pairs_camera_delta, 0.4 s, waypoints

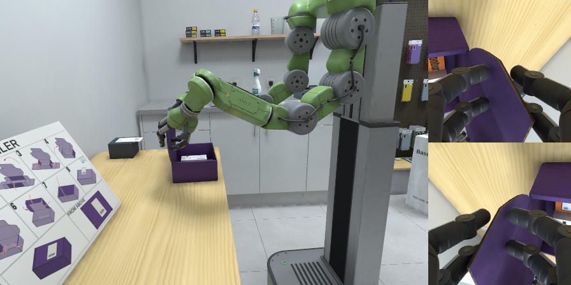R -172 -82 1256, -45 84 -31, 89 44 -11, 16, tips 18 -16 145, 18 16 145, -18 13 145, -18 -14 145. L -152 -4 958, -50 59 63, -87 -30 -40, 19, tips 18 18 147, 18 -17 147, -18 -18 146, -18 17 146. Base. Camera 404, -4 -96 -26

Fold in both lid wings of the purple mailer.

R: grip=-7 thumb thumb_x=+0 thumb_y=+4 thumb_z=+2 index index_x=+0 index_y=-4 index_z=+2 middle middle_x=+0 middle_y=-3 middle_z=+2 ring ring_x=+0 ring_y=+3 ring_z=+2 | L: position x=+0 y=-1 z=+0 grip=-15 thumb thumb_x=+0 thumb_y=-9 thumb_z=+0 index index_x=+0 index_y=+8 index_z=+0 middle middle_x=+0 middle_y=+7 middle_z=+0 ring ring_x=+0 ring_y=-7 ring_z=+0 | base forward=+0 left=+0 turn_left=+0.0
